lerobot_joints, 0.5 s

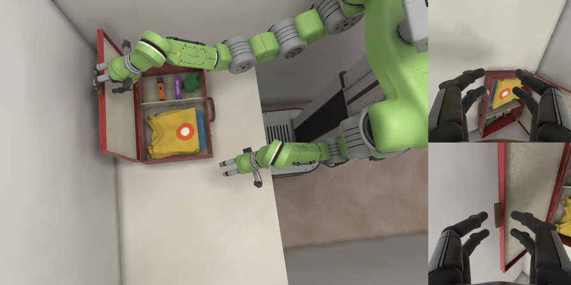R joints -12 54 23 55 140 102 -23, 817 -75 431, 74 1 -67, -67 -1 -74, 39, tips 19 -28 147, 18 28 147, -18 28 147, -18 -28 147. L joints 3 -44 66 111 135 128 -38, 436 214 222, 50 1 -87, 85 19 49, 50, tips 19 33 147, 18 -33 147, -18 -33 146, -18 33 147. Torso joints 754. Base. Camera 507 315 1257, -1 -19 -98, -99 10 -1
{"right_j1.pos": -12.4, "right_j2.pos": 54.5, "right_j3.pos": 22.7, "right_j4.pos": 54.7, "right_j5.pos": 139.8, "right_j6.pos": 101.6, "right_j7.pos": -22.8, "right_grip.pos": 31, "right_thumb_x.pos": 18.6, "right_thumb_y.pos": -27.6, "right_thumb_z.pos": 146.6, "right_index_x.pos": 18.4, "right_index_y.pos": 27.6, "right_index_z.pos": 146.7, "right_middle_x.pos": -18.4, "right_middle_y.pos": 27.6, "right_middle_z.pos": 146.6, "right_ring_x.pos": -18.4, "right_ring_y.pos": -27.9, "right_ring_z.pos": 146.6, "left_j1.pos": 3.5, "left_j2.pos": -44.2, "left_j3.pos": 66.1, "left_j4.pos": 110.7, "left_j5.pos": 135.3, "left_j6.pos": 128.5, "left_j7.pos": -38.0, "left_grip.pos": 40, "left_thumb_x.pos": 18.6, "left_thumb_y.pos": 33.1, "left_thumb_z.pos": 146.7, "left_index_x.pos": 18.4, "left_index_y.pos": -32.8, "left_index_z.pos": 146.5, "left_middle_x.pos": -18.4, "left_middle_y.pos": -33.0, "left_middle_z.pos": 146.4, "left_ring_x.pos": -18.4, "left_ring_y.pos": 32.8, "left_ring_z.pos": 146.6, "t1.pos": 754.0, "forward.pos": 0.0, "left.pos": 0.0, "turn_left.pos": 0.0}

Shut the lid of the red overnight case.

{"right_j1.pos": -12.1, "right_j2.pos": 56.1, "right_j3.pos": 20.3, "right_j4.pos": 52.8, "right_j5.pos": 141.6, "right_j6.pos": 97.9, "right_j7.pos": -20.9, "right_grip.pos": 31, "right_thumb_x.pos": 18.6, "right_thumb_y.pos": -27.6, "right_thumb_z.pos": 146.5, "right_index_x.pos": 18.4, "right_index_y.pos": 27.4, "right_index_z.pos": 146.6, "right_middle_x.pos": -18.4, "right_middle_y.pos": 27.9, "right_middle_z.pos": 146.5, "right_ring_x.pos": -18.4, "right_ring_y.pos": -27.8, "right_ring_z.pos": 146.5, "left_j1.pos": 3.5, "left_j2.pos": -44.3, "left_j3.pos": 66.1, "left_j4.pos": 110.7, "left_j5.pos": 135.3, "left_j6.pos": 128.5, "left_j7.pos": -38.0, "left_grip.pos": 40, "left_thumb_x.pos": 18.6, "left_thumb_y.pos": 33.4, "left_thumb_z.pos": 146.7, "left_index_x.pos": 18.4, "left_index_y.pos": -33.3, "left_index_z.pos": 146.5, "left_middle_x.pos": -18.4, "left_middle_y.pos": -33.4, "left_middle_z.pos": 146.5, "left_ring_x.pos": -18.4, "left_ring_y.pos": 33.4, "left_ring_z.pos": 146.7, "t1.pos": 754.0, "forward.pos": 0.1, "left.pos": 0.0, "turn_left.pos": 0.0}
